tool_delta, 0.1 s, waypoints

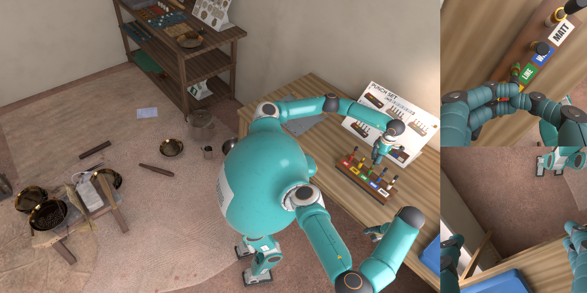R 581 1067 446, 0 100 0, -21 0 98, 126, tips 0 -75 146, 12 74 147, -12 74 147. L 751 1141 919, 2 100 5, -36 5 -93, 0, tips 0 4 127, 12 -2 129, -12 -3 129. Base. Camera 1306, 0 75 66, 100 0 0

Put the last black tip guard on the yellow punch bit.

R500500500500500500500 L499498494500500500500t500499499i500501499m500501498 B500500500
